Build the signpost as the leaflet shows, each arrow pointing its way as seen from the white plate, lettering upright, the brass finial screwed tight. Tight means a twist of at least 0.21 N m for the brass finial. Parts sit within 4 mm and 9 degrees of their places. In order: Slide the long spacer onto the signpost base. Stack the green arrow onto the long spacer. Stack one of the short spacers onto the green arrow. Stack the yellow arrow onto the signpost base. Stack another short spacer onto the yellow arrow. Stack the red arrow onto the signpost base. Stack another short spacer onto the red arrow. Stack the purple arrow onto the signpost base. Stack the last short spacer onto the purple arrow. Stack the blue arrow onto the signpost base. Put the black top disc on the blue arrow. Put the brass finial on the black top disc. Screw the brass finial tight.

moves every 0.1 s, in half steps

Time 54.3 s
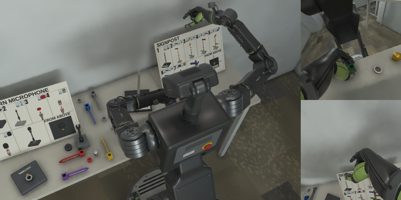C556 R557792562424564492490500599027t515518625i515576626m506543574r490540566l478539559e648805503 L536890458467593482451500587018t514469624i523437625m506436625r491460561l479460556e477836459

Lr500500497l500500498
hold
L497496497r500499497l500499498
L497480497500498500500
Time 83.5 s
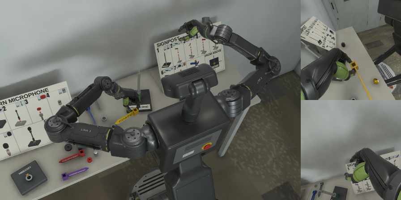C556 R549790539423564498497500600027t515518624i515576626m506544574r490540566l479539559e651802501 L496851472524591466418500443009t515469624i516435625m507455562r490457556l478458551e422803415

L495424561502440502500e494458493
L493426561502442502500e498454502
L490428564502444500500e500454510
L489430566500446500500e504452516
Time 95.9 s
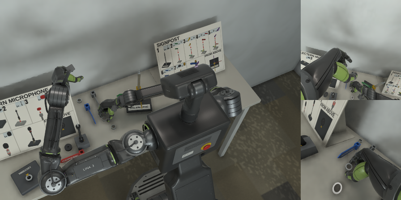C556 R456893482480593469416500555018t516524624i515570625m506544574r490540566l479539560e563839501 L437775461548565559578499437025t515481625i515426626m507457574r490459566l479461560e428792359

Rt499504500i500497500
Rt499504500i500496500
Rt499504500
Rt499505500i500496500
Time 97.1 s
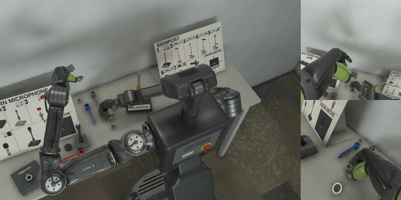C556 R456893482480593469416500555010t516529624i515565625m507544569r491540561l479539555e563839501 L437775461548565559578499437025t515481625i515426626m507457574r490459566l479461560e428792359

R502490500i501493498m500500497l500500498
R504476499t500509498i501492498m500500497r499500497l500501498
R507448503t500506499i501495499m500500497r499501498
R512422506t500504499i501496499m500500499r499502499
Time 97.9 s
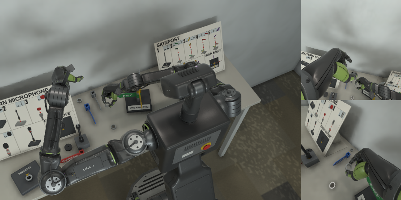C556 R463861488479593470417499556011t515529624i515565625m507544566r490542559l478540553e568826511 L437775461548565559578499437025t515481625i515426626m507457574r490459566l479461560e428792359

R545386537t501508498i501492498m500501499r500500499l500501499 L504498499
R550392540498502500500t501509498i501491498m500501498r500501498l500501498
R557394544t501510498i501490498
R560400548m500500498r500501498e547448526
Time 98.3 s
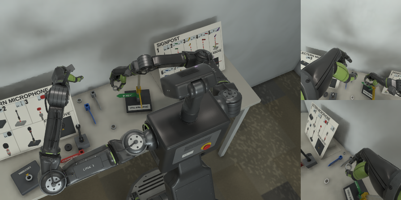C556 R475838497478593470418499558011t516529624i515565626m507545564r490543557l478541552e578814519 L437775462548565559578499437025t515481625i515426626m507457574r490459566l479461560e428792359

R564406555i501490497e552456521
R571416560500498498500
R578428564
R585448565500496498500
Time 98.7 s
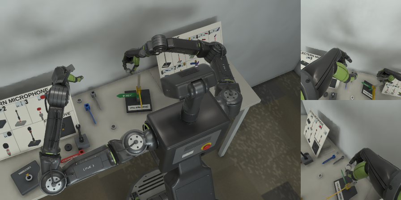C556 R490822510479593470418500557011t516529625i515564625m507545563r490543556l478541551e592804523 L437775461548565559578499437025t515481625i515426626m507457574r490459566l479461560e428792359

R583470559
R575488548500498500500t500508498i501493498l500501499
R559500532t500505499i501496499l501500500
R543502519t500504499m500500502r500499502l501499501
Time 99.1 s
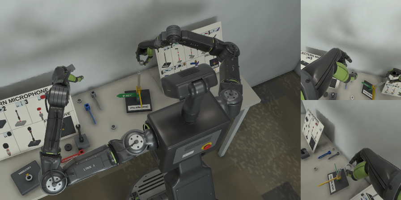C556 R505819520480593469417500555011t516529625i515565625m507545563r490543556l478542551e607804522 L438775462548565559578499437025t515481625i515426626m507457574r490459566l479461560e428792358

R524500507m500500503r500499503l501499502
R511498502m500499503l500499503
Ri500496499m500499503
hold
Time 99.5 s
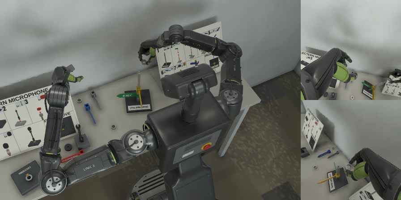C556 R507820521480593469417501555011t516529625i515565625m507543567r490542559l478540554e610804522 L437775461548565559578499437025t515481625i515426626m507457574r490459566l479461560e428792358

hold
R495500487
R488502474500498502500
R482506465
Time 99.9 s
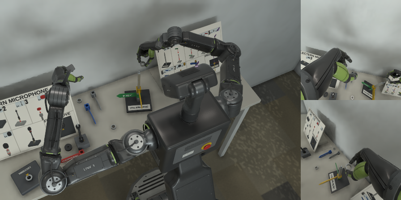C556 R505820517480593469416500555011t516529625i515566625m507543567r490542559l478540554e609804522 L437775462548565559578499437025t515481625i515426626m507457574r490459566l479461560e428792358

R481510463
R488514474
R497520486
R501528494500500502500
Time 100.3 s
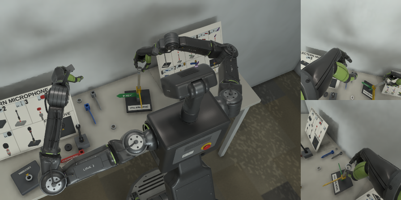C556 R502824513480593469416500554011t516529625i515566625m507543567r490542559l478540554e606806522 L437775461548565559578499437025t515481625i515426626m507457574r490459566l479461560e428792358

R503536497
R504544499
R504556499
R502570500
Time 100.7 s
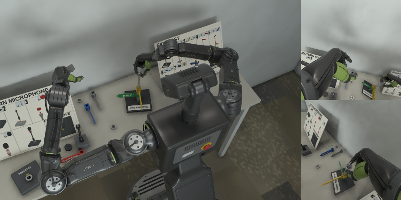C556 R502836513479593469416499554011t516529624i515566625m507543567r490542559l478540554e608812521 L437775462548565559578499437025t515481625i515426626m507457574r490459566l479461560e428792358

R502580500t499504499i501494499r500499501
R504582501i501495499
R504578501
R504564499
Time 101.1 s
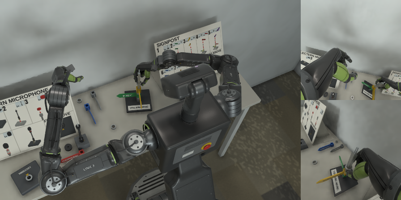C556 R502854513479593469416499554011t515529624i515566625m507543567r490541560l478540554e610820518 L437775461548565559578499437025t515481625i515426626m507457574r490459566l479461560e428792358

R504548499t500505499i501494499
R504534499t500504499i501495499
R502520500i500494499
hold
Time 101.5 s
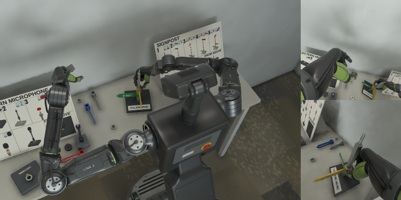C556 R502861513479593469416499555011t515529624i515565625m507543567r490541560l478540554e611824516 L437775461548565559578499437025t515481625i515426626m507457574r490459566l479461560e428792358

Ri500495499
hold
R504500499
Rt500503499i500496499
Rt500501500i500499500
Rt500499500i500501500
Rt500497500i500503500
Rt500495500i500505500
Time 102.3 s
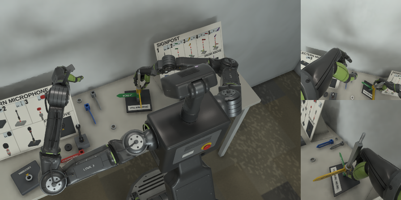C556 R502861513479593469416499555014t515527624i515568626m507543567r490541560l478540554e611824516 L437775462548565559578499437025t515481625i515426626m507457574r490459566l479461560e428792358

Rt500490500i500510500m500500502r500500502l500500502
R502496498t500492500i500507500m500500505l501499504
Rm499500505r500500502
Rm499500504r500500502
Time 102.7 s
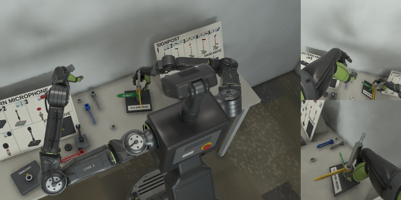C556 R502861513479593469416499555026t515519624i515576626m506543572r490541562l479539558e611824516 L437775461548565559578499437025t515481625i515426626m507457574r490459566l479461560e428792358

Rr500500502l500500502
Rr500500502
Ri500499500m500500501r500500502
R502496502
R508496508r500499501
R514494517
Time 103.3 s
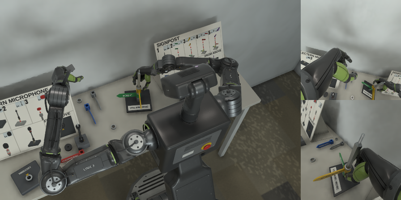C556 R502861514479593469416499554026t515518624i515576626m506543574r490541565l479539560e611824516 L437775461548565559578499437025t515481625i515426626m507457574r490459566l479461560e428792358

R524492532
R533488546
R539486553
R539480555498500500500
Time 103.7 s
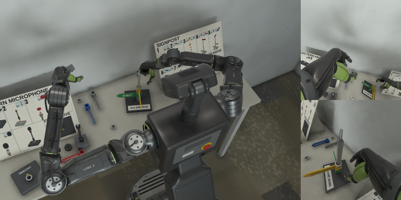C556 R508859523479593469416499554026t515518624i515576626m506543574r490540566l479539560e617821516 L437775461548565559578499437025t515481625i515426626m507457574r490459566l479461560e428792358

R527442537486500509500
R514398515471500519500
R507380505464500523500
R505380503464500523500
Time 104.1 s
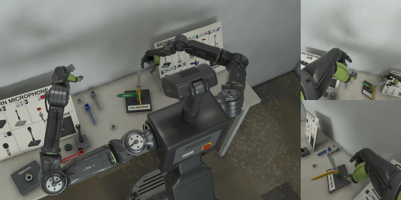C556 R512840527469583453416499554026t515518624i515576626m506543574r490540566l479539560e621816516 L437775462548565559578499437025t515481625i515426626m507457574r490459566l479461560e428792358

R505396503468500520500
R504416501473500516500
R502440502482500512500
R502462502489500507500
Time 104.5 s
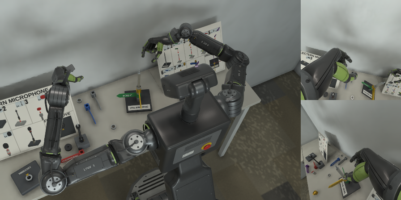C556 R512820527460567438416500554026t515518624i515576626m506543574r490540566l479539560e620813517 L437775462548565559578499437025t515481625i515426626m507457574r490459566l479461560e428792358

R502480500493500504500
hold
hold
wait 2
R503500497
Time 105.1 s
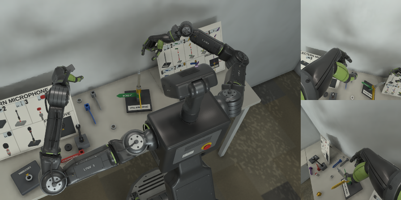C556 R511818527459564436416500554026t515518624i515576626m506543574r490540566l479539560e620813517 L437775462548565559578499437025t515481625i515426626m507457574r490459566l479461560e428792358

hold
hold
hold
B500497500
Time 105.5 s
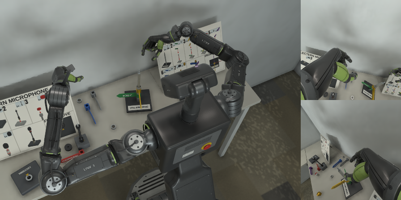C556 R512818527459565436416500554026t515518624i515576626m506543574r490540566l479539560e620813517 L437775461548565559578499437025t515481625i515426626m507457574r490459566l479461560e428792358

B500488500
B500476500
R511500504 B501464500
B501454500
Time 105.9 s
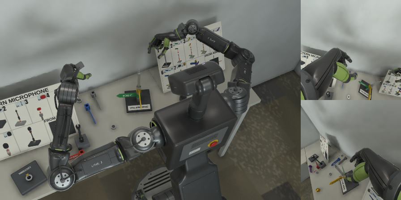C556 R522818532459565436416500554026t515518624i515576626m506543574r490540566l479539560e629813521 L448775467549565559577499437025t515481625i515426626m507457574r490459566l479461560e436792363

B500446501
B500443501
B501441500
B501443500
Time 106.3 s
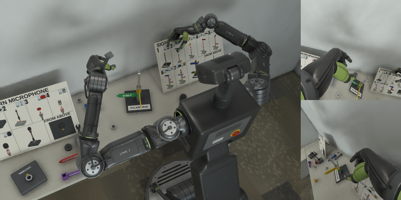C556 R546818544459564436416500554026t515518624i515576626m506543574r490540566l479539560e651813533 L472775479548565559578500437025t515481625i515426626m507457574r490459566l479461560e459792374

B501449501
B500456501
B500466500
R496496493 B500477500
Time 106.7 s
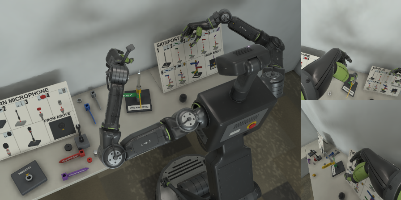C556 R562818553458564436416500554026t515518624i515576626m506543574r490540566l479539560e668813542 L488774487548565559578500437025t515481625i515426626m507457574r490459566l479461560e477792383

B500490500
hold
hold
hold
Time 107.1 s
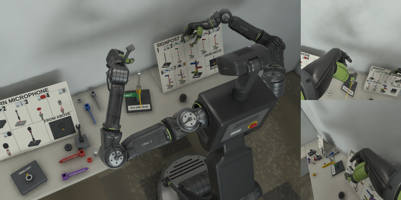C556 R561818552459565436416500554026t515518624i515576626m506543574r490540566l479539560e670813543 L487775486548565559578499437025t515481625i515426626m507457574r490459566l479461560e479793383

L509496502500500500500
hold
hold
hold
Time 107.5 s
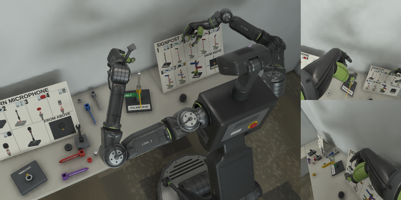C556 R562818553459564436416500554026t515518624i515576626m506543574r490540566l479539560e671813543 L489775487548565559578499437025t515481625i515426626m507457574r490459566l479461560e479792384

hold
hold
L492508492500496500500t500502500i500497500
L480522486498492502500
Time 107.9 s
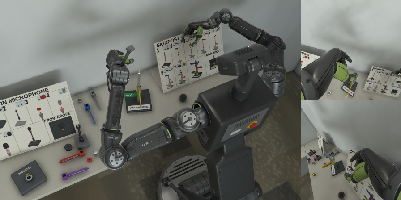C556 R562818553459565436416500554026t515518624i515576626m506543574r490540566l479539560e671813543 L486776486547565560579499439027t515482625i515424626m507457574r490459566l479461560e479793383

L466540475497488503500i500498500
L451558464497482503500
L444574453493478504500
L443584447491474506500
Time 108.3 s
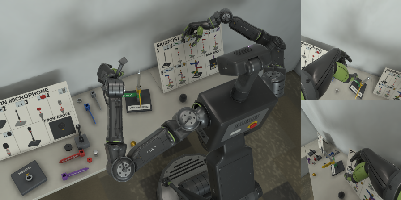C556 R562818553459565436416500554026t515518624i515576626m506543574r490540566l479539560e671813543 L475791478536569563587499451028t515483625i515423626m507457574r490459566l479461560e487797372

L446590445491470506500e554526442
L454590443489470505500e554522449
L458588442487468505500e553514453
L460590441487466505500e551504462
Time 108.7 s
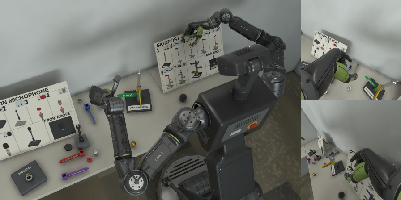C556 R562818553459565436416500554026t515518624i515576626m506543574r490540566l479539560e671813543 L463812465518575563596499473028t515483625i515423626m507457574r490459566l479461560e499802360

L466590440484464504500e544502469
L468588440482462502500e535500474
L468586440482462502500e525500484
L470584441482462500500e516500488
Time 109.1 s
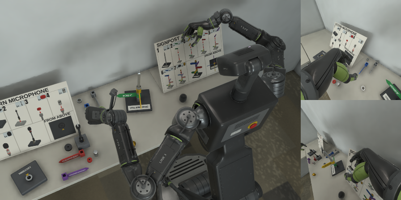C556 R562818553459565436416500554026t515518624i515576626m506543574r490540566l479539560e671814543 L455832451500583556600499501028t515483625i515423626m507457574r490460566l479461560e507802354

L472584439479458499500e503496497
L472586439477458497500e491500506
L470586441477458497500
L470588441476458495500
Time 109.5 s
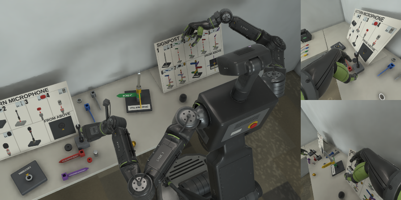C556 R562818553459565436416500554026t515518624i515576626m506543574r490540566l479539560e671813543 L447852437487591539595499533028t515483625i515423626m507457574r490460566l479461560e506802355

L471588447477464491500
L473588455479468490500
L480580466484474493500e457502537
L484568477488482494500
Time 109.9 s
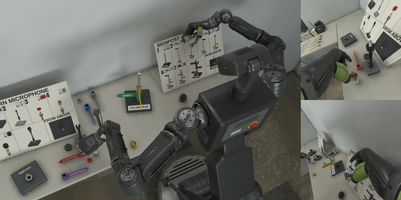C556 R562818553459565436416500554026t515518624i515576626m506543574r490540566l479539560e671813543 L442872427486596523585500553028t515483625i515423626m507457574r490460566l479461560e497801361

L491548486491488496500
L496530491493492497500
L499512496
L502502498
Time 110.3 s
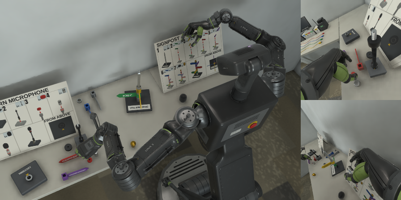C556 R562818553459565436416500554026t515518624i515576626m506543574r490540566l479539560e671813543 L440878426487597519582500557028t515483625i515423626m507457574r490460566l479461560e493800366

hold
hold
L495508503t500496500i500505500
L487520507t500494499i500506499r500500499l500500499e476484522
L481530508t500496500i500503500r500501500e468478532
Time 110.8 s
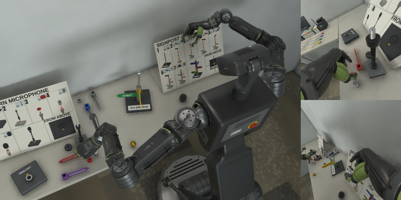C556 R562818553459565436416500554026t515518624i515576626m506543574r490540566l479539560e671813543 L439880426487597519582500557023t515480624i515427625m507457574r490460566l479461560e490799368

L481536508t500493499i500507499r500500499e467482536
L487536507t500501500i500499500r499500500e470486538
L495532503t500501500i500499500l500500501e476490530
L500524502r500500501e481494525
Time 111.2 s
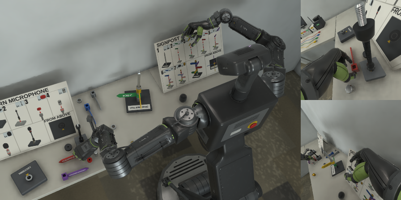C556 R562818553459565436416500554026t515518624i515576626m506543574r490540566l479539560e671813543 L435889428487597519582500557020t515478624i515429625m507457574r490460566l479461559e483796376

L502518500e488498519
L502508500e492498510
hold
hold
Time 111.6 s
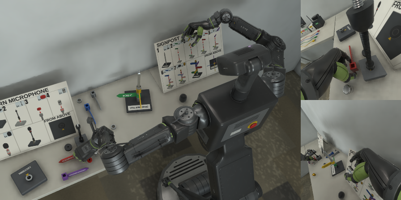C556 R562818553459565436416500554026t515518624i515576626m506543574r490540566l479539560e671813543 L435892428487597519582500557021t515478624i515428625m507457574r490460566l479461560e482795379

hold
Lt500495500i500504500
hold
Li500504500
Lt500496500i500504500
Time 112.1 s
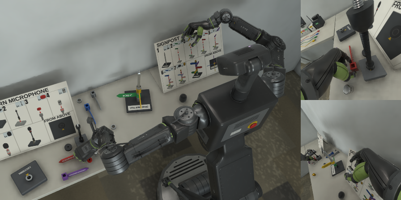C556 R562818553459565436416500554026t515518624i515576626m506543574r490540566l479539560e671813543 L435892428487597519582500557015t515474624i515431625m507457574r490460566l479461560e482795379

Li500504500
Lt500497500i500504500
Lt500496500i500505500
Lt500497499i500504499r500500499l500500499
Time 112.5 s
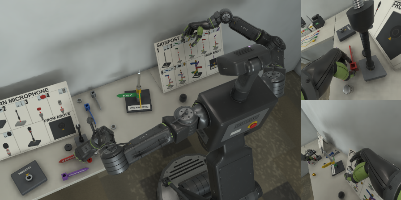C556 R562818553459565436416500554026t515518624i515576626m506543574r490540566l479539560e671813543 L435892428487597519582500557011t515471624i515435626m507457574r490460566l479461560e482795379

Lt501489497i502511497m500500498r500500497l500500497
Lt502482494i503518494m500500497l501500497
Lt502481494i503518494m500500497r500500497
Lt502481494i503519493m500500497r500500497l501499497
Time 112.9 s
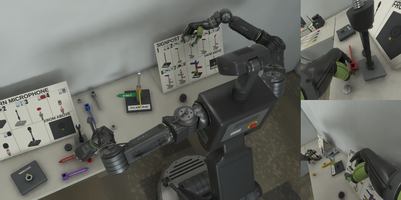C556 R562818553459565436416500554026t515518624i515576626m506543574r490540566l479539560e671813543 L435892428487597519582500557009t515470624i516436625m507457571r490460563l479461557e482795379

Lm500500497r500500497
Lm500500497r500500497l500500498
Lm500500497r500500497l500500498
L504486499
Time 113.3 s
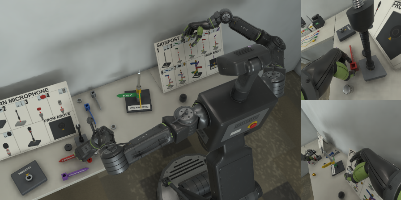C556 R562818553459565436416500554026t515518624i515576626m506543574r490540566l479539560e671813543 L435892428487597519582500557009t515470624i517437625m507457567r490460559l479460554e482795379

L504468501502502500500m500500497r500499497l500499498
L504440501502504500500
L506412501500506500500
L511390504500510502500m500499498r499499499l500499499
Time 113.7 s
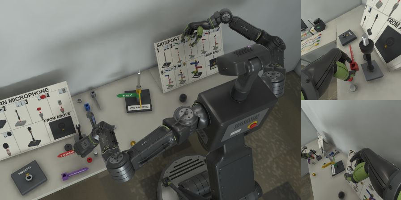C556 R562818553459565436416500554026t515518624i515576626m506543574r490540566l479539560e671813543 L436876428488597520584500554009t515470624i517437625m507457564r490459557l479459552e487794371

L514376509502518502500e549496444
L519374512502526502500e550500448
L524378515502534502500m500499499r500498499
L529382520504542501500
